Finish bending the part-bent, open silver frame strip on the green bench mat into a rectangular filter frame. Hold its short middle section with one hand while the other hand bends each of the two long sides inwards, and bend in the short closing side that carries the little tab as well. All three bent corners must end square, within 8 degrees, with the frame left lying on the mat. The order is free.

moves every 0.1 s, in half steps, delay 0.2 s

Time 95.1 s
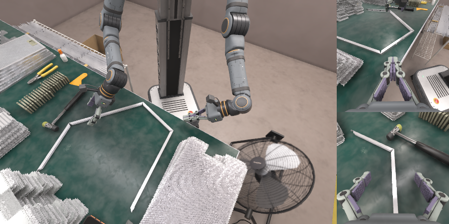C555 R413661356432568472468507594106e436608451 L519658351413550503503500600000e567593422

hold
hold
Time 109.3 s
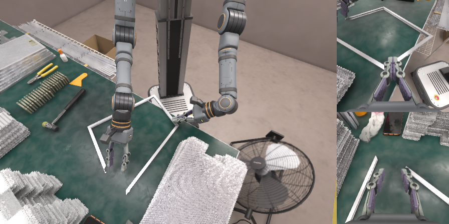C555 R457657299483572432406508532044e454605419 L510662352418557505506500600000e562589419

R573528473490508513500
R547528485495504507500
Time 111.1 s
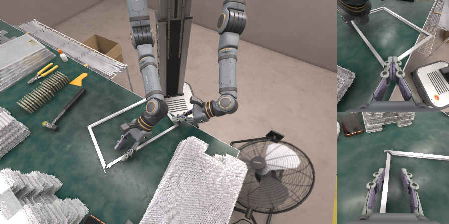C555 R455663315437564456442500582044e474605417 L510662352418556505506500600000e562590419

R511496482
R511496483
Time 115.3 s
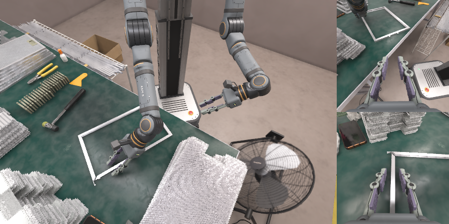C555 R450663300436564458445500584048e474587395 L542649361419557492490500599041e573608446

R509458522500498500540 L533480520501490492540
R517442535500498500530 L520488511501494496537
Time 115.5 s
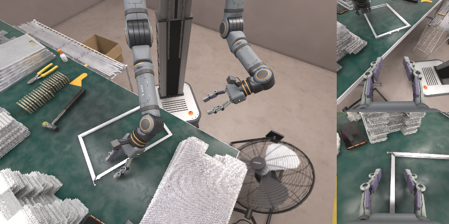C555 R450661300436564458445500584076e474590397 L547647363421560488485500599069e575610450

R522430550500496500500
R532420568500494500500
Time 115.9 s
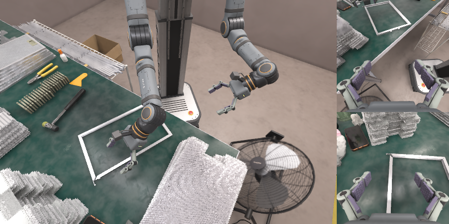C555 R454651307437565456443500582106e473601410 L549645364422561486483500599106e576610452

R536430579500496502500 L500498502
R528446563500496502500
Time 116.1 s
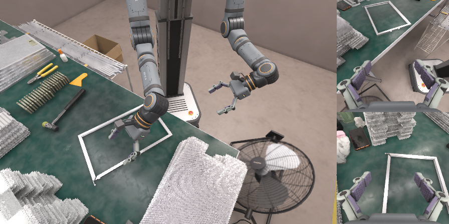C555 R457645313438565455442501581106e474605418 L549645364422561486483500599106e576610452

R521460546
R512476528
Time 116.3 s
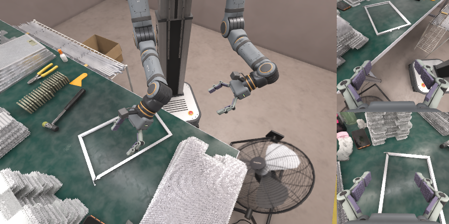C555 R460640319439564454440501580106e476608424 L549645364422561486483500599106e576610452

hold
hold
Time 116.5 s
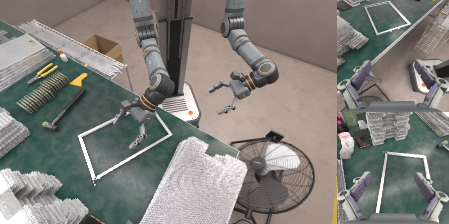C555 R461638321439564454440500580106e477609427 L549645364422561486483500599106e576610452

hold
hold
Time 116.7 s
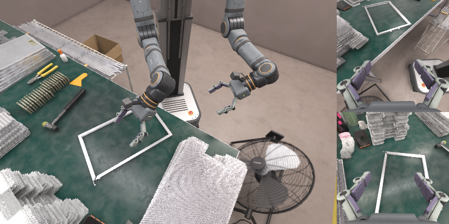C555 R461637322439564454440500580106e478609427 L549645364422561486483500599106e576610452

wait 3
R497496504
hold
hold
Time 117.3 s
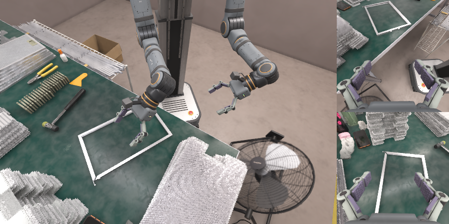C555 R461637322439564454440500580106e478609427 L549645364422561486483500599106e576610452

R500498502
hold
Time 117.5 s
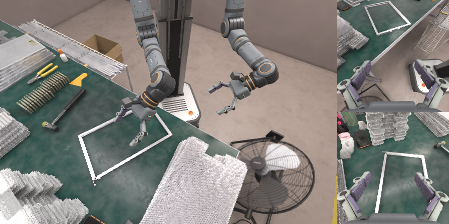C555 R461637322439564454440500580106e478609427 L549645364422561486483500599106e576610452

hold
hold
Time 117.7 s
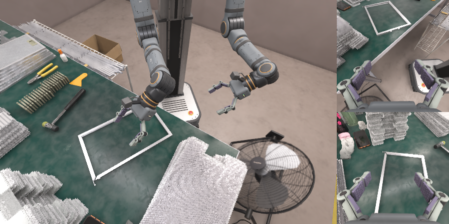C555 R461637322439564454440500580106e478609427 L549645364422561486483500599106e576610452

hold
hold
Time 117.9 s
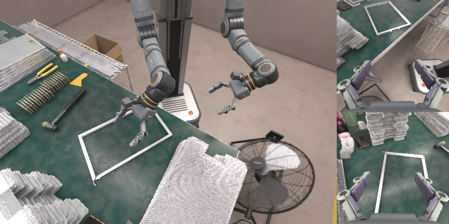C555 R461637322438564454440500580106e478609427 L549645364422561486483500599106e576610452

hold
hold
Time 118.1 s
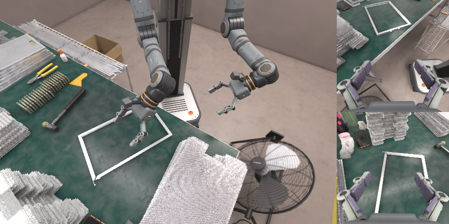C555 R461637322439564454440500580106e478609427 L549645364422561486483500599106e576610452

hold
hold
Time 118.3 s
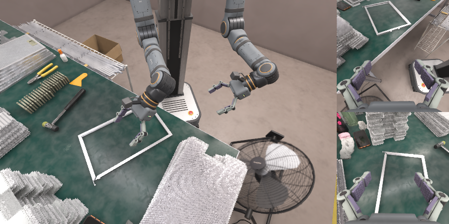C555 R461637322439564454440500580106e478609427 L549645364422561486483500599106e576610452

done
